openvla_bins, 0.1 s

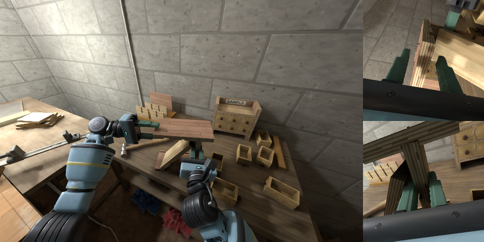R 60 105 477, 7 -56 83, 99 13 1, 18. L -94 37 456, 100 6 -5, -2 83 56, 44. Base. Head -4 35. Camera 1331, 0 -82 -57

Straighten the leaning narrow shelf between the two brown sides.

128 128 128 128 128 128 0 128 128 128 128 128 128 8 128 128 128 128 128
